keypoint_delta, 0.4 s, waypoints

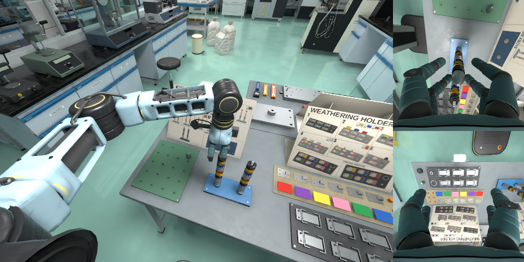R 502 255 72, 0 100 0, -95 0 32, 112, tips 19 -66 131, 19 66 131, -19 66 131, -19 -66 131. L 71 444 330, 0 100 -1, 22 1 98, 45, tips 19 31 131, 19 -31 131, -19 -19 132, -19 19 132. Base. Head 19 46. Camera 688, 0 72 70, 100 0 0

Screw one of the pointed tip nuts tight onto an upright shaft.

R500500500 L510501513546499464456500537t500500500i500500500m500514495r500488496 B500500500
